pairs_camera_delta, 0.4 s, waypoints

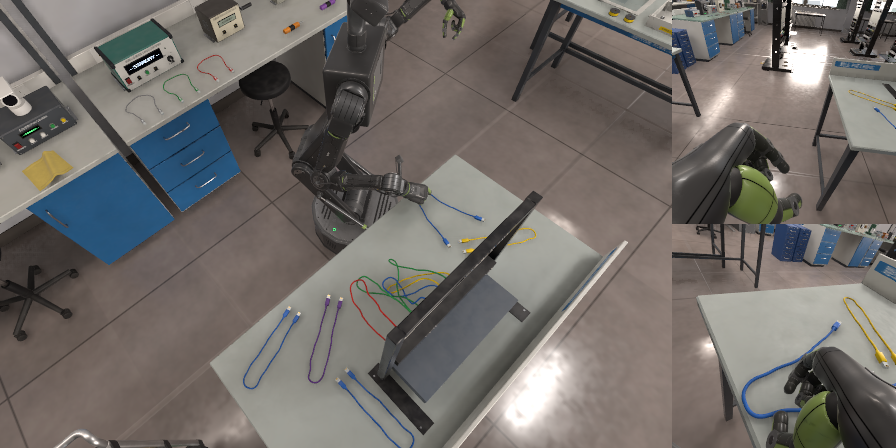R 327 -121 1534, 11 15 98, 99 10 -12, 11, tips 17 29 106, 18 65 108, 6 44 75, -10 40 66, -22 39 60. L 492 -813 1625, -23 89 39, -91 -34 25, 14, tips 15 -26 124, 15 -67 125, 6 -44 74, -10 -40 66, -21 -39 60. Base. Camera 1322, -6 -49 -87

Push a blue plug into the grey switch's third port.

R: position x=+11 y=+7 z=-41 rotation rx=+8.7 ry=+16.3 rz=+18.7 grip=-1 thumb thumb_x=+0 thumb_y=+0 thumb_z=+0 index index_x=+0 index_y=+0 index_z=+0 middle middle_x=+0 middle_y=+0 middle_z=+0 ring ring_x=+0 ring_y=+0 ring_z=-1 little little_x=+0 little_y=+0 little_z=+0 | L: position x=+0 y=+0 z=+0 grip=+1 thumb thumb_x=+0 thumb_y=+1 thumb_z=+0 index index_x=-1 index_y=+0 index_z=+0 middle middle_x=+0 middle_y=+0 middle_z=-1 ring ring_x=+0 ring_y=+0 ring_z=-1 little little_x=+0 little_y=+0 little_z=-1 | base forward=+0 left=+0 turn_left=+0.0
